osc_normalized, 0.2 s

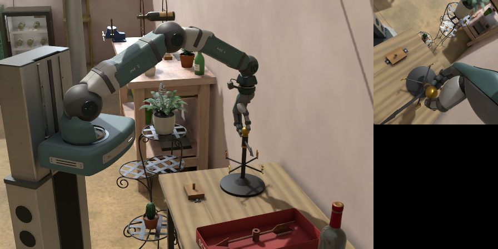R 453 464 241, 40 -45 -80, -53 60 -60, 33, tips 15 23 124, 24 71 125, 7 71 125. Base. Camera 776 -1085 897, -31 87 -38, 94 34 0

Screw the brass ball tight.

[-0.008, -0.011, 0.000, 0.003, 0.000, 0.685, 0.32, 0.000, 0.000, 0.000, 0.000, 0.000, 0.000, 0.000, 0.000, 0.000, 0.000, 0.000, 0.000]
